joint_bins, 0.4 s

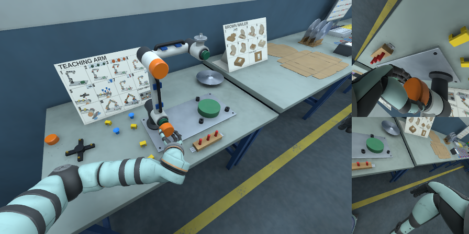R joints 43 134 -15 129 -88 90 -139, 337 -349 326, -28 19 -94, 78 -53 -34, 81, tips 13 -10 103, 18 89 104, 3 90 105. L joints 56 24 -67 110 23 -112 -5, 523 35 100, 87 50 -4, -35 67 65, 52, tips 12 -7 105, 18 -71 105, 3 -72 105. Torso joints 202. Base. Head 0 36. Camera 172 -2 554, 69 0 -72, 0 -100 0

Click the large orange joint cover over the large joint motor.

129 128 127 128 128 128 128 255 128 128 128 128 128 128 128 128 128 133 127 125 119 121 135 128 117 128 128 128 128 128 128 128 128 128 128 128 128 128 128 128
